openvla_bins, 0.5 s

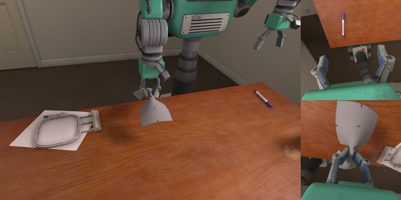R -2 -16 668, -4 81 58, -96 12 -23, 7. L 496 -220 806, -4 81 58, -92 20 -34, 116. Camera 504, 5 -81 -58

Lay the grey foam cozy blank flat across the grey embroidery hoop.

36 136 110 129 122 124 13 128 128 128 128 128 128 255
